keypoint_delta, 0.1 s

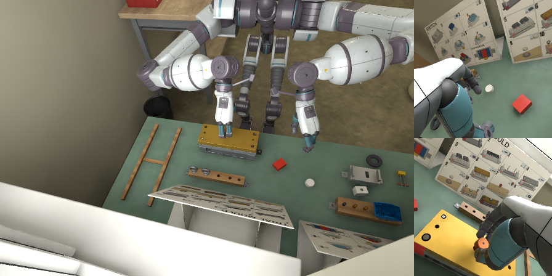R -2 790 586, 1 100 1, -25 2 -97, 19, tips 22 39 152, 33 78 154, 9 79 154. L 268 786 509, 0 100 0, -28 0 96, 41, tips 22 -16 146, 22 -100 148, 8 -54 93. Base. Camera 925, -9 82 57, 99 11 0

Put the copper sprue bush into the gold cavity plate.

R502500499495500485503500514t501511497i499495499m500494498 L500500500498500505501500496t500500500i500500500m500500500 B500500500
